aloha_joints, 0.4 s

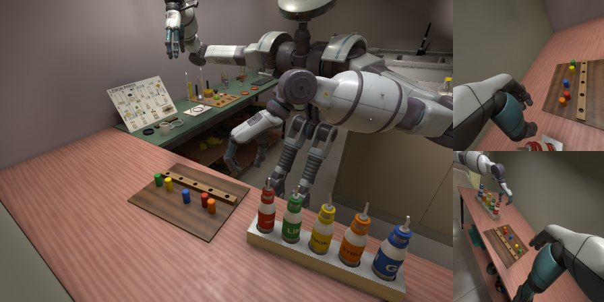R joints 96 73 -31 114 105 -95 2, 539 -363 516, 0 0 -100, 74 68 0, 119, tips 21 -14 152, 30 130 154, 6 130 155. L joints 95 62 -62 109 76 -69 19, 726 266 287, 1 -1 -100, -89 45 -1, 40, tips 21 -27 153, 33 -88 155, 9 -88 154. Torso joints 492. Base. Camera 1130 661 677, -55 -66 -52, -75 66 -4
[1.662, 1.075, -1.083, 1.905, 1.319, -1.211, 0.330, 0.34, 0.021, -0.027, 0.153, 0.033, -0.088, 0.155, 0.009, -0.088, 0.154, 1.672, 1.266, -0.534, 1.994, 1.828, -1.660, 0.040, 1.00, 0.021, -0.014, 0.152, 0.030, 0.130, 0.154, 0.006, 0.130, 0.155, 0.492, 0.000, 0.000, 0.000]

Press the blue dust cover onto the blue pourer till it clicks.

[1.659, 0.909, -1.156, 1.881, 1.155, -1.224, 0.501, 0.34, 0.021, -0.028, 0.153, 0.033, -0.088, 0.155, 0.009, -0.088, 0.154, 1.671, 1.266, -0.534, 1.994, 1.828, -1.659, 0.040, 1.00, 0.021, -0.014, 0.152, 0.030, 0.130, 0.154, 0.006, 0.130, 0.155, 0.492, 0.000, 0.000, 0.000]
